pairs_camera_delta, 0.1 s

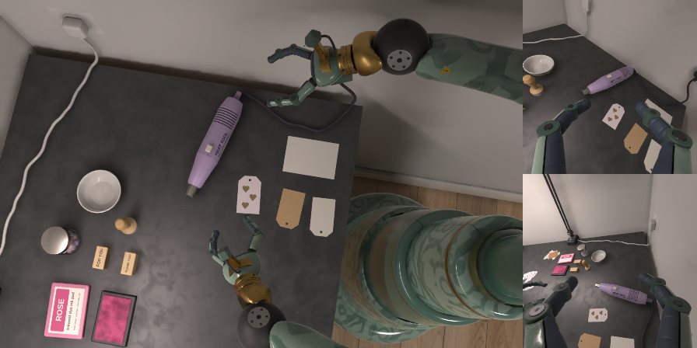R 17 -132 669, -89 14 44, 2 -94 34, 57, tips 0 -36 97, 0 32 97. L -49 85 747, -29 -67 68, 89 -46 -8, 41, tips 0 30 96, 0 -23 97. Camera 954, -1 -19 -98

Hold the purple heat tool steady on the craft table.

R: position x=-7 y=+12 z=+31 rotation rx=-2.0 ry=+0.4 rz=+1.5 grip=+2 thumb thumb_x=+0 thumb_y=+1 thumb_z=+0 index index_x=+0 index_y=+3 index_z=-1 | L: position x=-7 y=-25 z=+20 rotation rx=-1.0 ry=-1.6 rz=+4.4 grip=-10 thumb thumb_x=+0 thumb_y=-8 thumb_z=+0 index index_x=+0 index_y=+5 index_z=+0
